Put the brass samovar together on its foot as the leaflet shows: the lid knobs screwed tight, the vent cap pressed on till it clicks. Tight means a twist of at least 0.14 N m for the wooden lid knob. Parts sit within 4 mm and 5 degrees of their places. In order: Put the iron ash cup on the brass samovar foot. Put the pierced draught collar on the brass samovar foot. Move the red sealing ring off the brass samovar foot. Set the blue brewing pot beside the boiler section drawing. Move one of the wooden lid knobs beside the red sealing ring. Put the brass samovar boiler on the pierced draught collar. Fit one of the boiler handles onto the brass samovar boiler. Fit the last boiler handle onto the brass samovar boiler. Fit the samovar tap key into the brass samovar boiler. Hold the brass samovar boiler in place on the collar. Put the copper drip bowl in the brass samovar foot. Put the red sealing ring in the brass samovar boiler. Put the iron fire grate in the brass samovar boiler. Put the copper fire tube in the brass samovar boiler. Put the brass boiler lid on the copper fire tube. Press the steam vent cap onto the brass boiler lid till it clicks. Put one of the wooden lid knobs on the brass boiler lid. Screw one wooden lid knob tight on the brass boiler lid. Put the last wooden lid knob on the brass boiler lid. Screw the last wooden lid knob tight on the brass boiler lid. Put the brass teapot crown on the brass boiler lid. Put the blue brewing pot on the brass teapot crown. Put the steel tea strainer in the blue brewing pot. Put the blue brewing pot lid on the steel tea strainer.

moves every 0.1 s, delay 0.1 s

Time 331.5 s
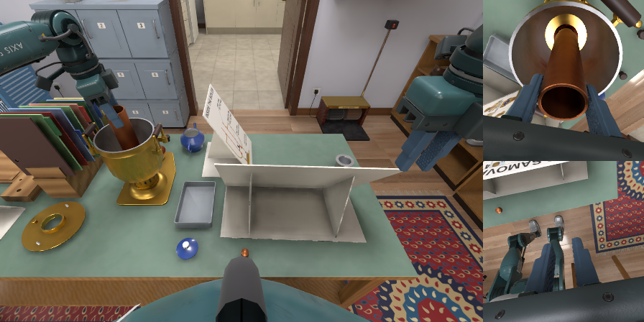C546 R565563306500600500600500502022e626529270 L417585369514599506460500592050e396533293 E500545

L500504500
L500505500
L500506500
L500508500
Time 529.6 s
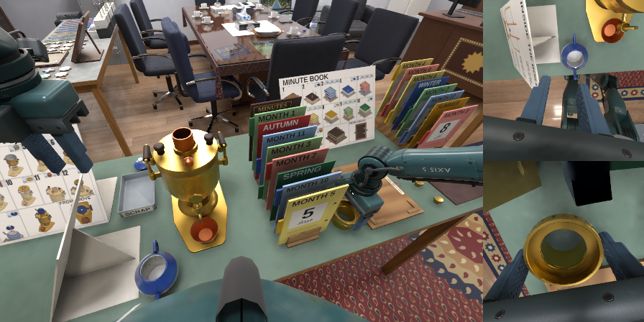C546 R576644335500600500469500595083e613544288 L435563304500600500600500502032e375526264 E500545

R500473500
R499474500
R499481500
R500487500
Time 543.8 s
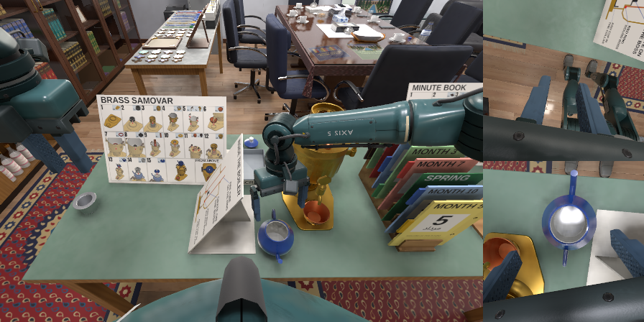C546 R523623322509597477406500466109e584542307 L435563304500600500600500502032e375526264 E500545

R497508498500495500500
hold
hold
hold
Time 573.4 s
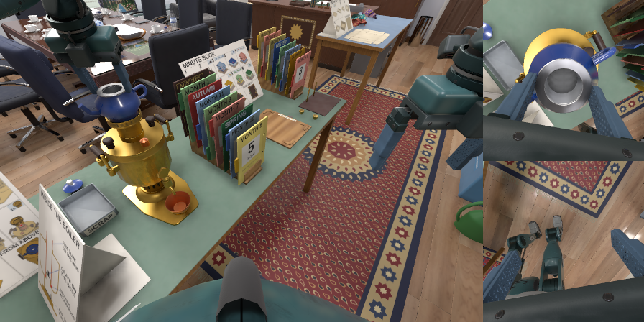C546 R566563307500600500600500502110e627528269 L424562366497598520599500512064e394524289 E500545

L500500500500500500514
hold
hold
hold
hold
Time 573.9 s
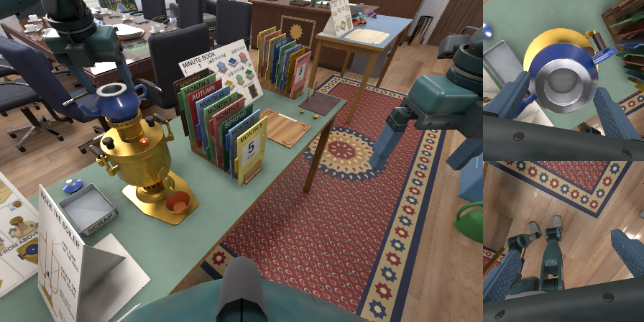C546 R566563307500600500600500502110e627528269 L424562365497598520599500512078e393524289 E500545

L500498500
L500497500
hold
hold
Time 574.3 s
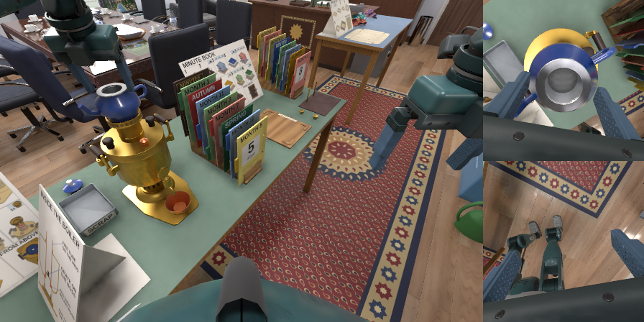C546 R566563307500600500600500502110e627528269 L424561365497598520599500512078e394524289 E500545

hold
L500494500
L498488500500499500496
L486485500502496500500
L472487500503492501491
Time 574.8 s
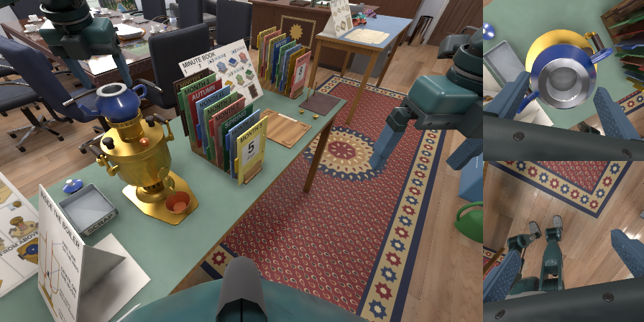C546 R566563307500600500600500502110e627528269 L423558365497598520599500513075e394523289 E500545

L458492500505488501500
L451498500506485501494
L448505499506484502500
L448510499505484502495
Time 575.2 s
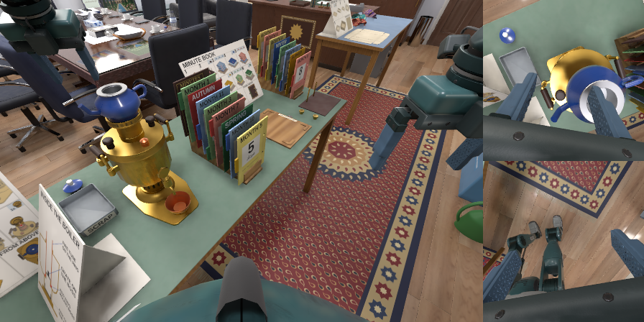C546 R566563307500600500600500502110e627528269 L405556365491596526595500532063e388523283 E500545

L452520499505485502500e484508483
L457529499505486503497
L465536499504488503500
L470542500503489502496
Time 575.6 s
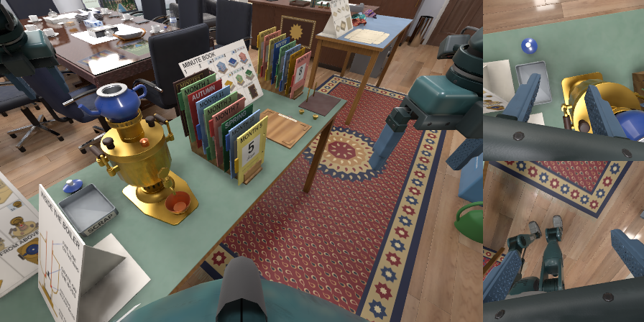C546 R566563307500600500600500502110e627528269 L385565364481593530586501551055e382527276 E500545

L472544500503490502500
L473544499503491502497
L474545499503491503500
L474544499503490503497
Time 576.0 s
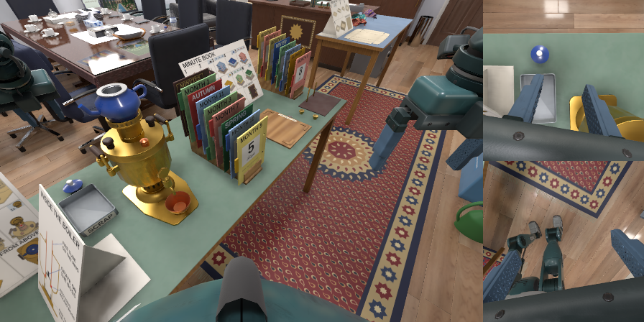C546 R566563307500600500600500502110e627528269 L372587364473591530576501565048e378536273 E500545

L474544499503490502500
L475544499503491502497
L477541499503492502500
L480535499503493502500
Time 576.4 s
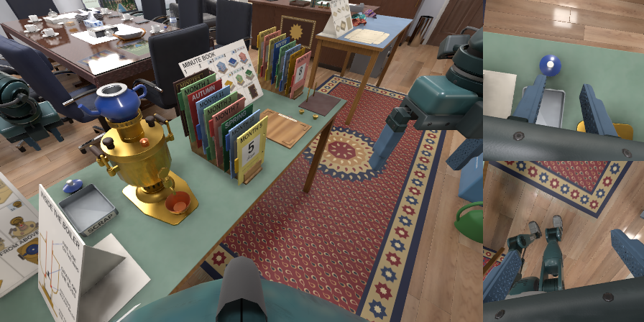C546 R566563307500600500600500502110e627528269 L362603363466589530568501574042e378541273 E500545

L485525499502494501500
L491516500501496501500
L496507500
hold
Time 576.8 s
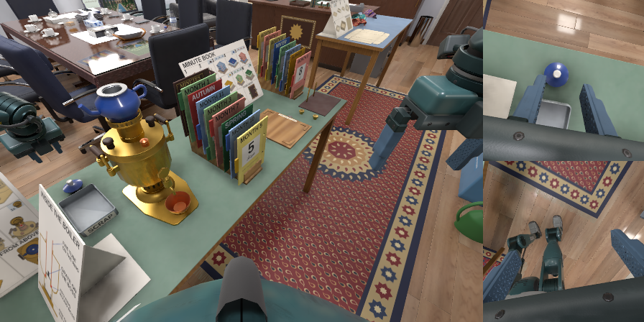C546 R566563307500600500600500502110e627528269 L357613363462588529562500579042e379545275 E500545

hold
hold
L500500500
R500505500e500505500 L500504500e500501500
R500512500e500512500 L500512500e500509501
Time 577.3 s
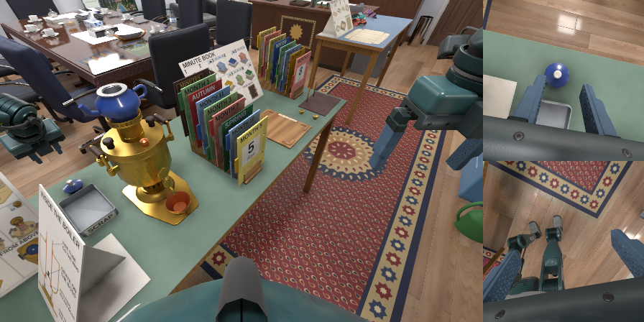C546 R566563307500600500600500502110e627528269 L356613363462588529562500579042e379546275 E500545

R500520500e500519500 L501520501e500518500
R500525500e500523500 L500526501e500523500
R500528500e501525500 L500528500e500525500
R500523500e500522500 L500523500e500521500
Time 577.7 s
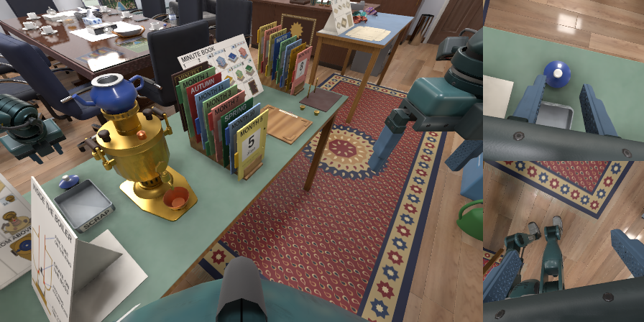C546 R565564307500600500600500502110e627528269 L357614363462588529562500579042e379545275 E500545

R500521500e500521500 L500521500e500520500
R500521500e500521500 L500520500e499521499
R500521500e500522500 L500520500e499522499
R500516500e499520501 L499516500e499520498
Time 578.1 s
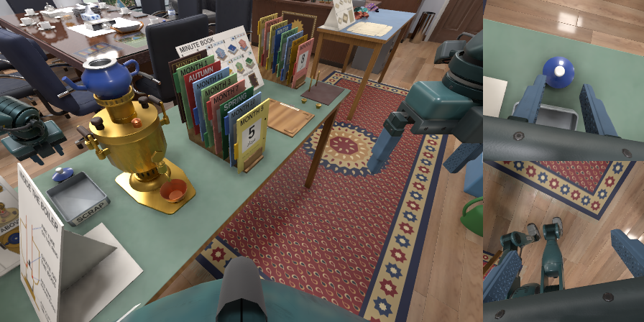C546 R565564307500600500600500502110e627528268 L357615363462588529562500579042e380545275 E500545

R500508500e499513501 L500509500e500512497
L500502500
R500500500
hold
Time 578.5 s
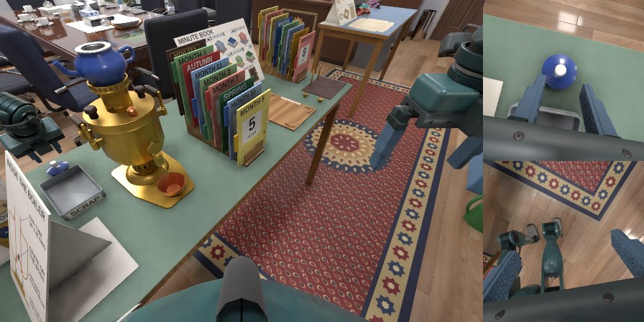C546 R565562307500600500600500502110e626528269 L356612363462588529562500579042e379544275 E500545

hold
hold
L501501500501500500500
hold
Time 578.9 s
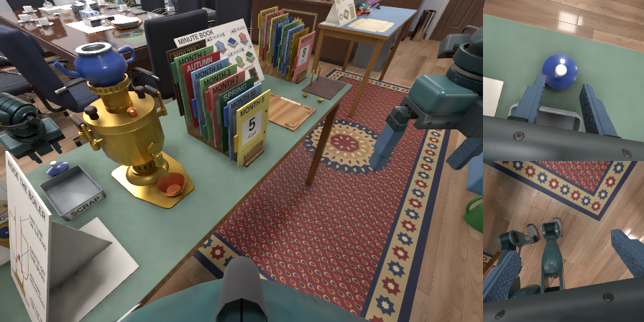C546 R565563307500600500600500502110e627528269 L356613363462588529562500579042e379544275 E500545

hold
hold
L498504501
L495508501
L492514503
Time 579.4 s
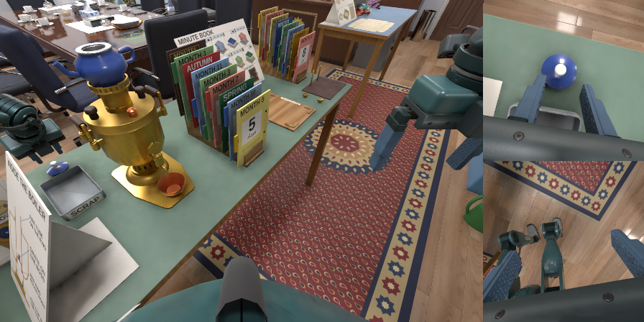C546 R565563307500600500600500502110e627528269 L356614363462588530562500579042e379545275 E500545

L490519504
L491521505
L492518505
L494513504
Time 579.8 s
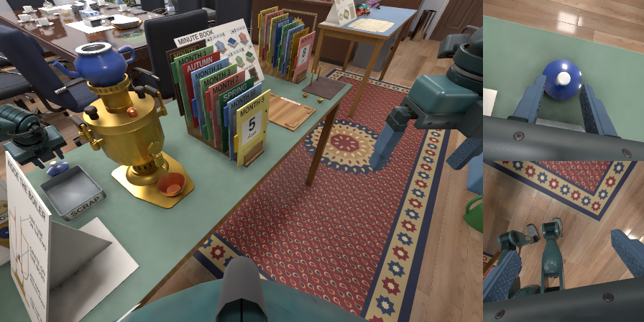C546 R566563307500600500600500502110e627528269 L353621364462588530562500579042e382548278 E500545

L496509503
hold
hold
L500500500
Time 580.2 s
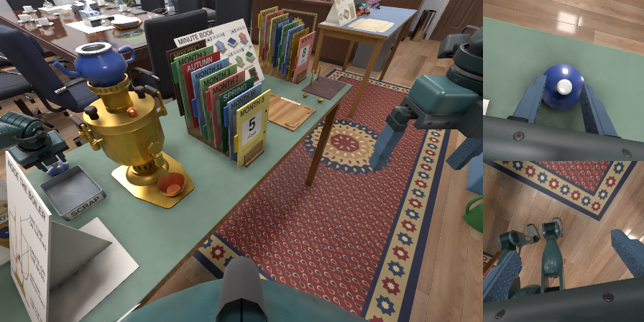C546 R566563307500600500600500502110e627528269 L351625366462588530562500579042e384551280 E500545

hold
L500500500500500500460
L500500500500500500460
L500500500500500500461
hold
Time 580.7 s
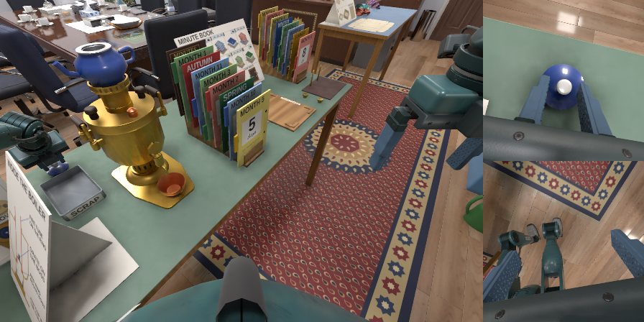C546 R566563307500600500600500502110e627528269 L351625366462588530562500579025e384551280 E500545

hold
hold
L500499500
L500493500
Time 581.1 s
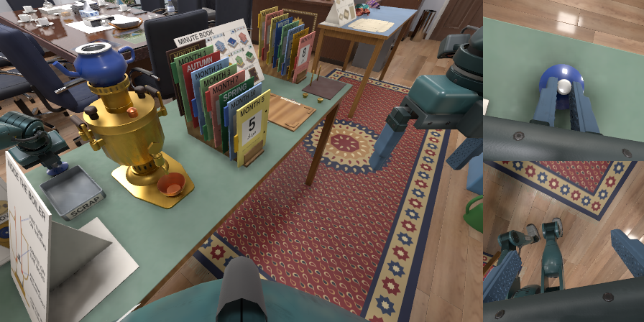C546 R565563307500600500600500502110e627528269 L351625366462588530562500579016e384551280 E500545

L500485499
L501475499
L502469499
L502472498
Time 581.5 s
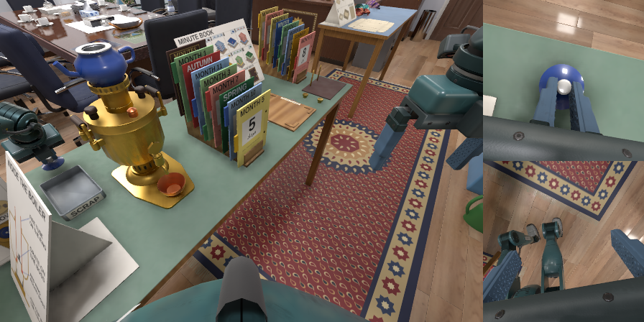C546 R566563307500600500600500502110e627528269 L351617366462588530562499579016e382548278 E500545

L502481499
L500491500
L500497500
hold
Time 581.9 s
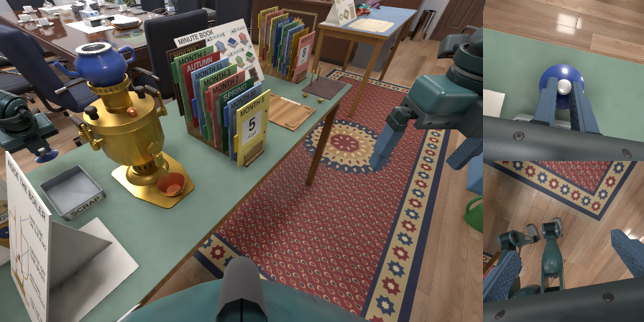C546 R565563307500600500600500502110e627528269 L352610365462588530562500579016e380545276 E500545

hold
L503494500500501500500
L506486501500502500500
L511473500500504500500
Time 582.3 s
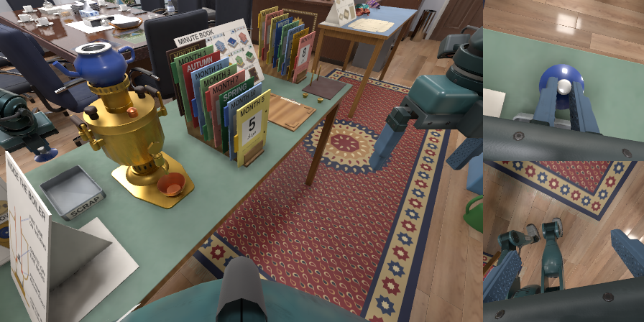C546 R566563307500600500600500502110e627528269 L353609365463588530563500578016e380544276 E500545

L516462500500506500500
L520454500500507500500
L521451500499507500500
L521449500499507500500
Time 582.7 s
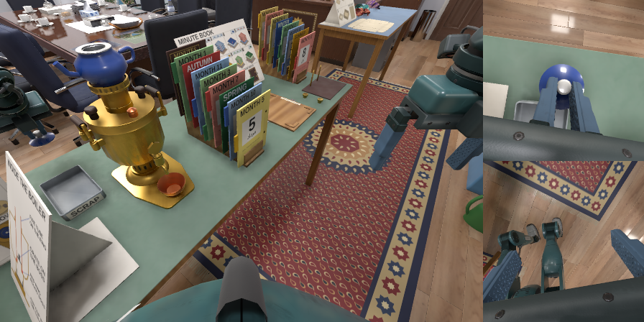C546 R566563307500600500600500502110e627528269 L360592365465588534569500572016e378539273 E500545

L522449500500508500500
L522449500500508500500e501481498
L522450500500508500500
L523449500500508500500
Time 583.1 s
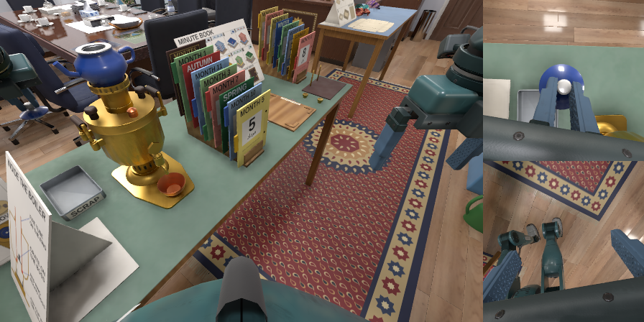C546 R565563307500600500600500502110e627528269 L370568365470588538578500562016e378530271 E500545

L523449500500508500500
L522449500500508500500
L522450500500508500500
L526452500500509500500
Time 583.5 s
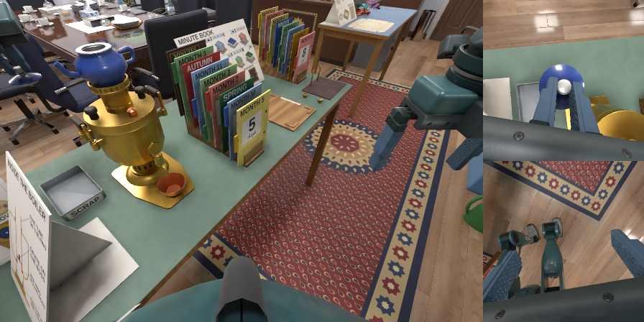C546 R565563307500600500600500502110e627528269 L379548365474588541584500554016e380525273 E500545

L531455500500510500500
L538462500500511500500
L546471500500513500500
L553483499500514500500
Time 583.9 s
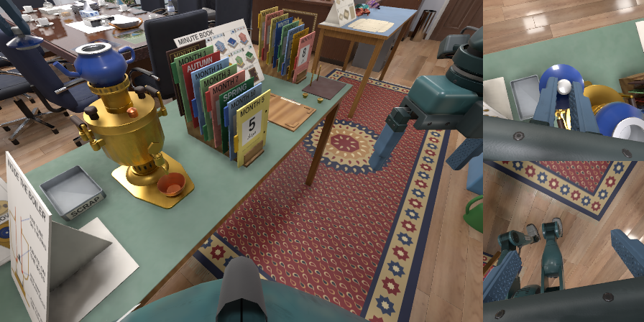C546 R566563307500600500600500502110e627528269 L393530366481588545592499540016e385517277 E500545

L555492499500515500500e510491507
L553497499500514500500
L547499499500513499500
L535501499500509499500
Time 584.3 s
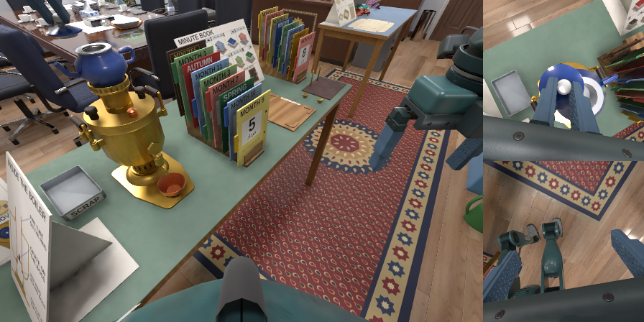C546 R565563307500600500600500502110e627528269 L416527366490587548598500520016e389513280 E500545

L522501499500506500500
L510500500
hold
hold
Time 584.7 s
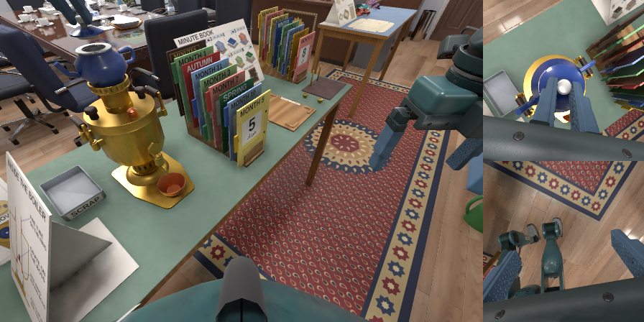C546 R565563307500600500600500502110e627528269 L424527366494587548599500512016e392513282 E500545

hold
L499503500
L499507500
L499509500
L499509500
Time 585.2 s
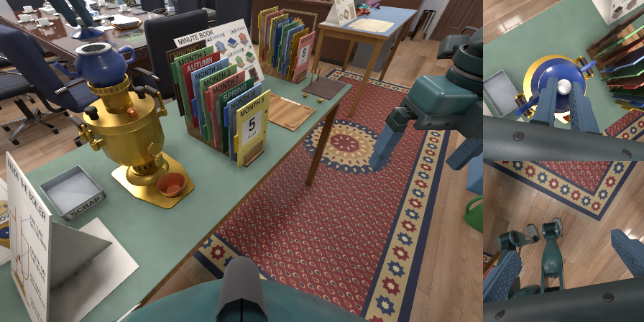C546 R565563307500600500600500502110e627528269 L424529366494587548599500512016e391513282 E500545

hold
L500502500
hold
hold
L500502500500501500500
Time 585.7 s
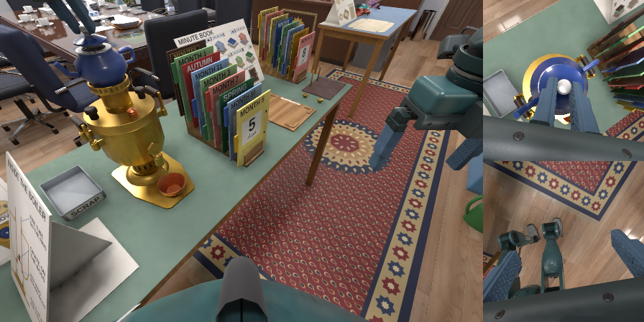C546 R566563307500600500600500502110e627528269 L423531366494587548599499512016e390515282 E500545

L500505500
L500506501
L500506501
L500505500
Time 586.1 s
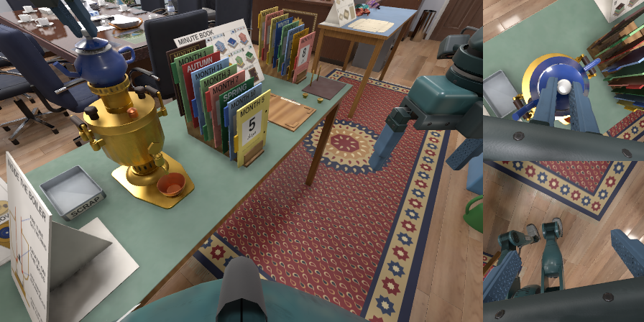C546 R566563307500600500600500502110e627528269 L423533366495587548599499512016e390516282 E500545

L500504500
L500502500
hold
hold
L500501500500500500514
